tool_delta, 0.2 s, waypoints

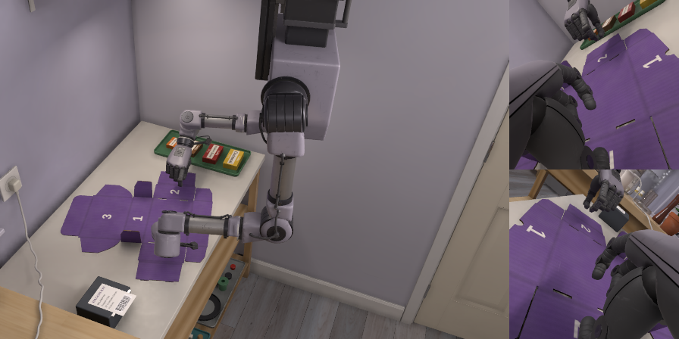R -178 1327 1499, -6 96 -27, -22 -28 -94, 27, tips 15 17 108, 24 76 110, 5 43 74, -11 40 66, -27 37 60. L -183 1329 1207, -5 96 27, 19 27 -94, 28, tips 15 -17 108, 24 -76 109, 5 -43 74, -11 -40 66, -27 -38 59. Base. Camera 1380, 5 64 77, 100 -7 0

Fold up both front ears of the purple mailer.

R560465518500500500501t500500500i500500500m500500501r500499500l500500499 L560534518500500500501t500500500i500500500m500500501r500501500l500500501 B500500500
